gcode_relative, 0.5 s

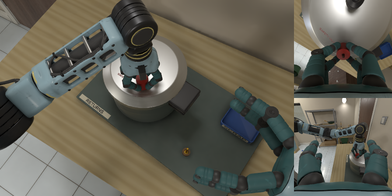R 476 -90 436, -1 100 -7, 100 1 -4, 112, tips 19 -66 131, 19 66 131, -19 66 131, -19 -66 131. L 588 133 212, 0 0 -100, 67 -74 0, 11, tips 18 15 131, 19 -13 131, -19 -12 131, -19 12 132. Base. Camera 344 -61 807, 32 24 -92, 52 -86 -5

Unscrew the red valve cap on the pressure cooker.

T2 G91 G1 X0.0 Y0.0 Z0.0 A0.0 B0.0 C0.0 S0.0
T2 M100 (thumb) 0.2 -11.6 -4.9
T2 M100 (index) 0.0 16.9 -8.6
T2 M100 (middle) 0.0 18.8 -9.0
T2 M100 (ring) 0.0 -14.2 -9.1
